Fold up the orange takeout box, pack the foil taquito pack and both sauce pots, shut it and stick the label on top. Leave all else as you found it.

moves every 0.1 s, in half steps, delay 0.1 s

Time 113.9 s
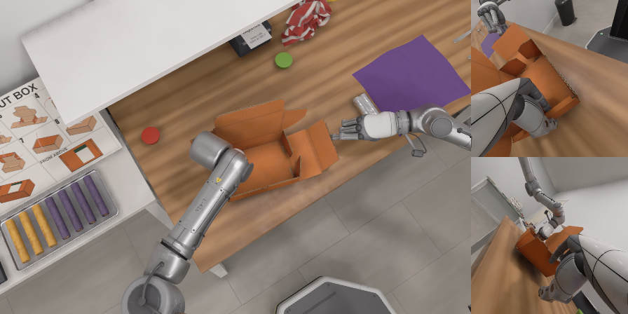C571 R568768357434574513425437478033t513518634i516588635m507547580r489544572e690739307 L485774331460592496413460472000t517462634i518440634m507452568r489454561e456711246

Ri500500501 Lt500470487i507533480
Ri500500501 Lt500470487
Lt500470488
Ri500501500 Lt500470488
Ri500501500 Lt500470488
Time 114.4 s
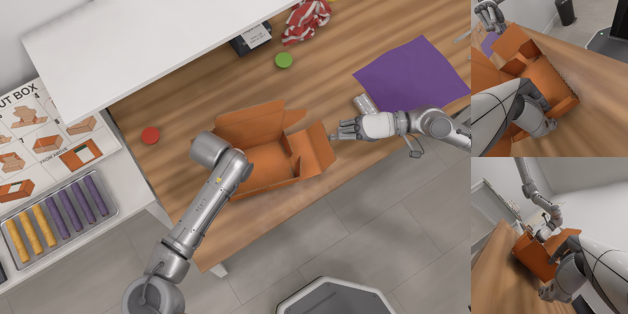C571 R566767356433573513426436479031t513518634i516585636m507547580r489544572e689739308 L485774331460591496413460472000t517462633i518441634m507452568r489454561e456711246

R498494498i500499500 Lt500470488i507533480
R498474496498496490500t501503500i500495500 L498506498t500470488
R496452494496492476500t501504500i500495500 L498508496t500470488
R486442486494490470500t501504500i500494500 Lt500470488i507534480
R474448478492490470500t501504500i500495500 Lt499470488
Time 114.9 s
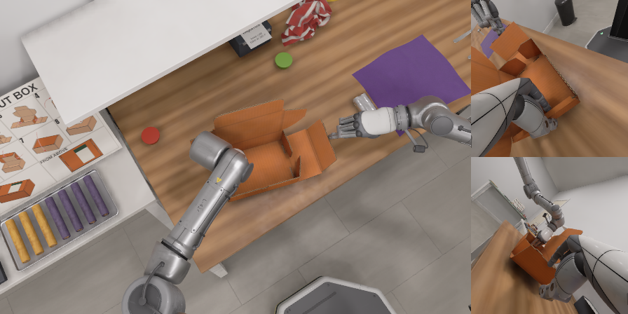C571 R566761355440580509421443477025t514521634i517578636m507547580r489544572e690732312 L485775331460592496413461472000t517462634i518440634m507452568r489454561e456712246

R460460468492490472500t501504500i500494500 Lt499470488
R452472464492492474500t501504500i500494500 Lt499471488
R450492462490492480500t501504500i500494500 Lt499471488
R450510464490494486500t501504500i500494500 Lt499471488
R454528468490494492500t501504500i500494500 L500504498t499471488i507534479
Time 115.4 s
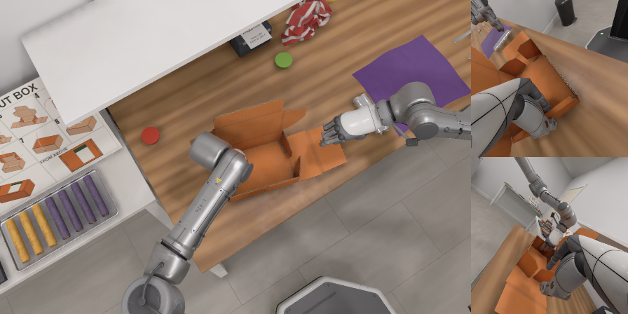C571 R556755347459591498412460475015t515527634i517570636m507547580r489544572e681718325 L485775331460592496412461472000t517462633i518441634m507452568r489454561e456712246

R458538470490496496500t501504500i501494500e456530514 Lt499471488
R464544472490496500500t501504500i501494500e464534506 Lt499471488
R468542478492498504500t501504500i501494500 Lt499470488i507534479
R476544482494498508500t501505500i500494500 Lt498471489
R480542486496498510500t501505500i501494499 Lt498471489
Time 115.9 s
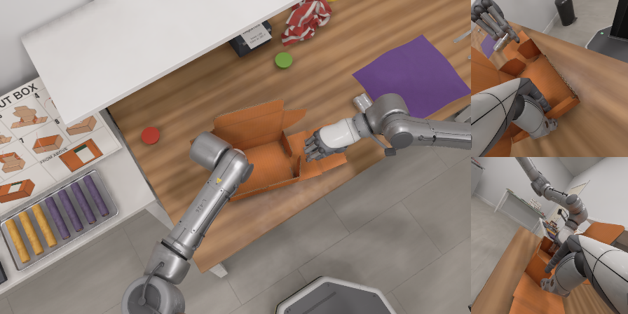C571 R546765340460591489412459475005t516533634i518561636m507547580r489544572e672725328 L485775331460592496413461472000t517462633i518441633m507452568r489454561e456712246

R476528494t501505500 Lt498471489
R468510504t501504500 Lt498470489
R462500506t501504500i500499500 Lt498470489
R460498500t501504500 Lt498470489
R462496492t501504500 Lt498470489i507535479
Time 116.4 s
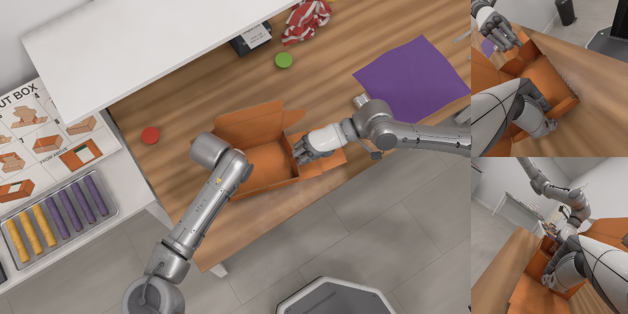C571 R539771340457589487414455475000t517540634i519555635m507547580r489544572e665732328 L485775331460592496413461472000t516462634i518441633m507452568r489454561e456712246

R464496488500502502500t501505500 Lt498470489
R468498482t501505500 Lt498470489
R472498478t500503499i500497499r500500499 Lt498470488
R478498476t500505498i500495498m500500497r500500497 Lt498470488
R482498474 Lt498471488
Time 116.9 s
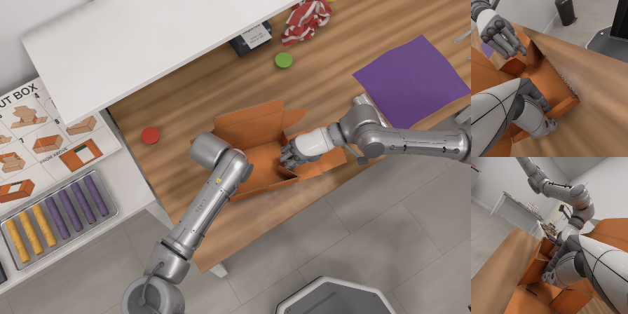C571 R530770337456589487414455476000t517542635i518556635m507547580r489544571e658735329 L485775331460592496412461472000t516462634i518441634m507452568r489454561e456712246

R486498474i501495499m500500496r500500497 Lt498471489
R490498476m500500497r500501497 Lt498471489
R494500482 Lt498471489
R496500486m500500498r500501498 Lt498471489
R502500500i501496499 Lt498471489
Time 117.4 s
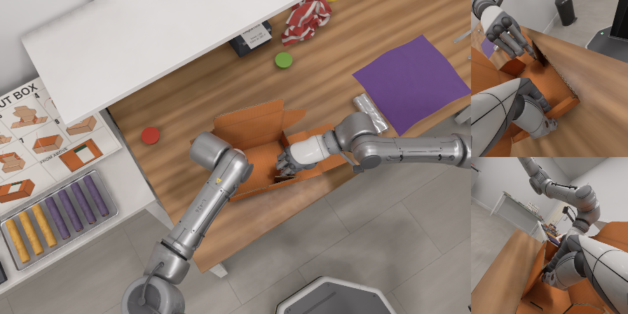C571 R528770332456589487414455476000t517542634i518555635m507547575r489545566e656737329 L485775331460592496412461472000t516462634i518441634m507452568r489454561e456712246

R508498514 Lt498471489
R516498528 Lt498471489
R526498534e512480508 Lt498471489
R536498532 Lt498471489
R544496526i500497499 Lt498471489
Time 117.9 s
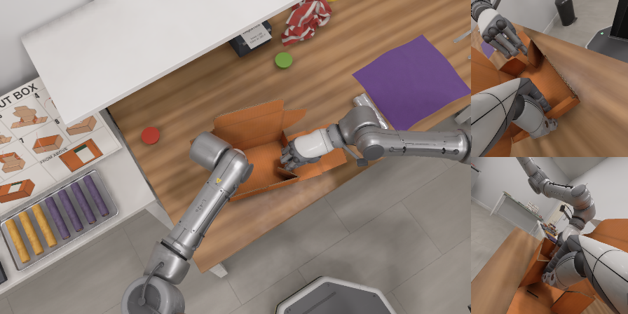C571 R531770337456589487414454476000t517542634i519555635m507547574r489545565e658735329 L485775331460592496412461472000t516462634i518441634m507452568r489454561e456712246

R550488516500500498500t501504499 Lt498471489
R550478510502500496500 Lt498471489
R534480504i500498499 Lt498471489
Ri500499499m500500501r500500501 Lt498471489
Rt501503499i500501500m500500502r500499502 Lt498471489
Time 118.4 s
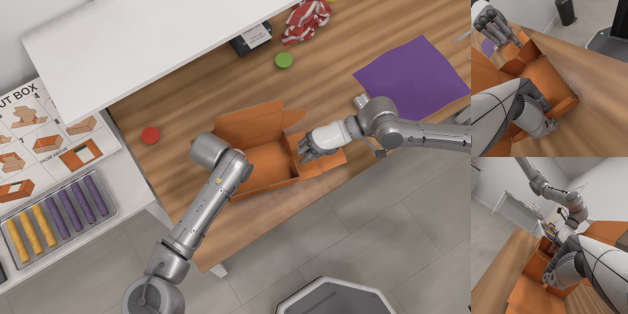C571 R542767341457590488414456475000t517541635i518554635m507547574r489545565e667729328 L485775331460592496413461472000t516462634i518441634m507452568r489454561e456712246

Rm500500503r500499503 Lt498471489
Rm500500503 L498504498t498471489
Rr500500502 Lt498471489
Lt498471489
Rm500500501 Lt498471489
Lt498471489
Lt498471489
Lt498471489
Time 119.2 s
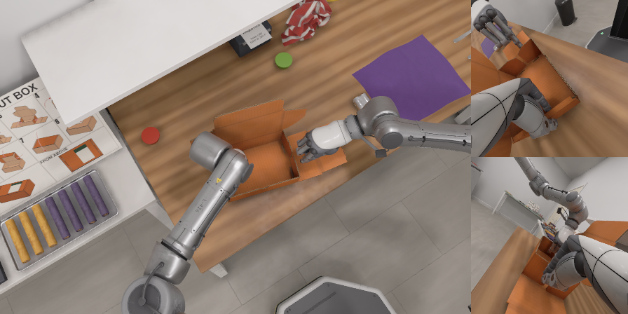C571 R542767341458590488414456475000t517541635i519553635m507547578r489544569e667729329 L485775331460592496412461472000t516462634i518441634m507452568r489454561e456712246

Lt498471489
Lt498471489
Ri500502500 Lt498471489
Lt498471489
Lt498471489
Lt498471489
Rt501503498 Lt498471489
Lt498471489
Rt501504498 Lt498471489
Rt501506499i500500499m500500498r500500499 Lt498471489
R516498508504500498500t501503499i500504500m500500499 Lt498471489
R538496524510504496500t499494500i498515503m500500501r500500501 Lt498471489
R556494534514506496500t498487500i498520502m500500503r500499502 Lt498471489
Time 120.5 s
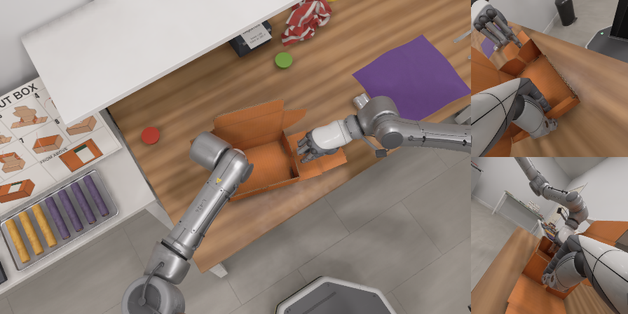C571 R543767341458590489413457475000t517540634i519553635m507547577r489544569e668729328 L485775331460592496412461472000t517462634i518441634m507452568r489454561e456712246

R560496534516506498500t498487500i498519501r500499503 Lt498471489
R562498532516506498500i499512499 Lt498471489
R562500528516506496500i499505499r500500501e546470484 Lt498471489
R566502524516506496500t500499500e548466482 Lt498471489
R568504522518506496500t500501500 Lt498471489
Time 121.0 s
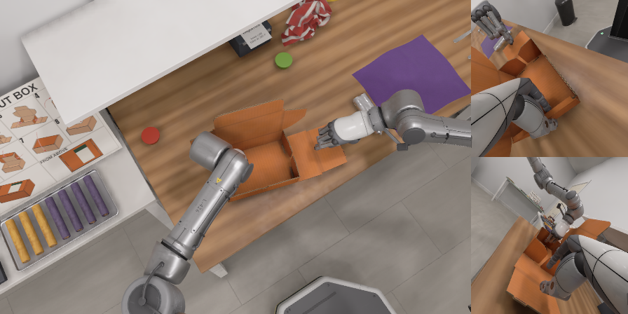C571 R558767351460592503411462474017t515527634i517574636m507547580r489543572e680722324 L485775331460592496412461472000t516462634i518441634m507452568r489454561e456712246

R566506518516506496500 Lt498471489
R564510514516504496500 Lt498471489
R554516510514504496500 Lt498471489
R542524508512502492500 Lt498471489
R528536506510502490500t500501500 Lt498471489
